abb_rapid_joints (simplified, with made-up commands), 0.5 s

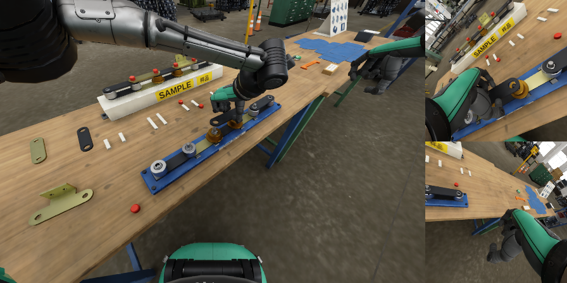R joints 66 78 -33 102 75 -79 19, 538 -411 178, 1 0 -100, 100 1 1, 29, tips 16 16 107, 16 78 108, 6 43 74, -10 40 66, -21 39 59. L joints 123 2 -110 88 82 -92 122, 517 -49 87, 0 -1 -100, -77 -63 0, 19, tips 17 -23 107, 17 -69 109, 6 -45 63, -10 -43 56, -22 -42 51. Torso joints 198. Base. Head 0 40. Camera 162 0 389, 64 0 -77, 0 -100 0
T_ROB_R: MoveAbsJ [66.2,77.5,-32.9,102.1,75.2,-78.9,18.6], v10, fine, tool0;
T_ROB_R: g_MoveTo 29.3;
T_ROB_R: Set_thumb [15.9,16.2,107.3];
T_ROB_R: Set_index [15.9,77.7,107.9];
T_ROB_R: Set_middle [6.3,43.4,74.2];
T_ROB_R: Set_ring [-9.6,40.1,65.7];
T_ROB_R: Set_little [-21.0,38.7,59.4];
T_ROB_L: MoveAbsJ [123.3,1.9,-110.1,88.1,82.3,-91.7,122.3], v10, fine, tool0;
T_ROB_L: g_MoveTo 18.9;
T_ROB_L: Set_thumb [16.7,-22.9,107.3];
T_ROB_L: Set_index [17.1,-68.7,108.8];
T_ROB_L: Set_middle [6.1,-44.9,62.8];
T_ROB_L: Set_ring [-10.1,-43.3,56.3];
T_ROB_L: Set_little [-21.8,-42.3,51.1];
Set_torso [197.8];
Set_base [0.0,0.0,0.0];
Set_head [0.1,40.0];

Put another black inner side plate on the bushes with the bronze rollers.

T_ROB_R: g_MoveTo 29.6;
T_ROB_R: Set_thumb [15.9,16.3,107.3];
T_ROB_R: Set_index [15.7,77.8,107.9];
T_ROB_R: Set_middle [6.3,43.4,74.3];
T_ROB_R: Set_ring [-9.6,40.0,65.8];
T_ROB_R: Set_little [-20.7,38.7,59.4];
T_ROB_L: MoveAbsJ [122.9,3.2,-110.4,90.4,80.6,-90.1,125.3], v20, fine, tool0;
T_ROB_L: g_MoveTo 3.6;
T_ROB_L: Set_thumb [16.6,-35.6,101.5];
T_ROB_L: Set_index [19.5,-54.6,102.3];
T_ROB_L: Set_middle [6.1,-45.0,63.5];
T_ROB_L: Set_ring [-10.4,-42.6,56.9];
T_ROB_L: Set_little [-21.3,-42.3,51.0];
